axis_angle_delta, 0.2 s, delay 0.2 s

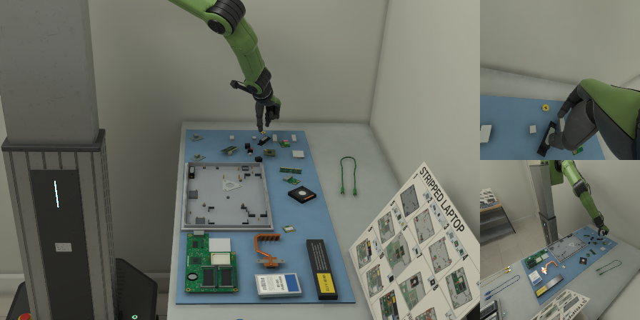R 172 -615 63, -3 3 -100, 84 -55 -5, 18, tips 15 24 125, 15 70 126, 6 44 74, -10 40 66. Base. Camera -1664 -405 978, 87 -6 -49, -5 -100 4

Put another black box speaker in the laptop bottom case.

position: 0.0 0.0 -0.8; rotation: 0.75 0.65 0.08 0.1; gripper: 1.8; thumb: 0.0 0.0 0.0; index: 0.0 0.0 0.0; middle: 0.0 0.1 0.0; ring: 0.0 0.0 0.0
base: 0.0 0.0 0.0
